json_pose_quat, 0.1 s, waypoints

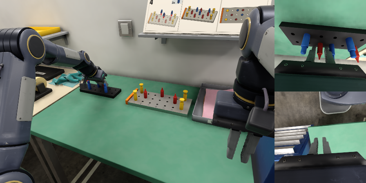R 285 -253 172, 0 0 -100, 0 100 0, 13. L 659 354 39, 58 0 -82, 0 100 0, 25. Base. Camera 4 -190 451, 77 40 -49, 43 -90 -7
{"right": {"position": [0.285, -0.253, 0.172], "rotation": [0.000, 0.002, 1.000, 0.001], "gripper": 0.013}, "left": {"position": [0.659, 0.354, 0.039], "rotation": [0.302, -0.001, 0.953, -0.001], "gripper": 0.025}, "base": [0.000, 0.000, 0.000]}

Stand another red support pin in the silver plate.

{"right": {"position": [0.285, -0.254, 0.172]}, "left": {"position": [0.660, 0.355, 0.039], "rotation": [0.303, 0.002, 0.953, 0.000], "gripper": 0.020}}
